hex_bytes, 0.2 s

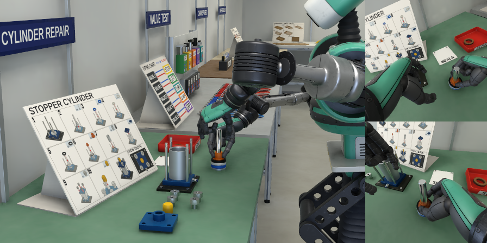R 116 478 1654, -14 79 -60, -98 -2 21, 8, tips 18 31 124, 16 63 125, 6 45 63, -11 43 56, -22 42 51. L 97 396 1566, 6 95 30, 98 0 -20, 41, tips 15 -9 124, 15 -85 125, 7 -44 74, -10 -40 66, -21 -39 60. Base. Camera 525, 0 22 98, 100 0 0

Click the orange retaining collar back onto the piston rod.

8468007A4800800800FFF80080080080080080080080080080080080080080080080080080080080080094F800800800800800800800800800800800800800800800800800800
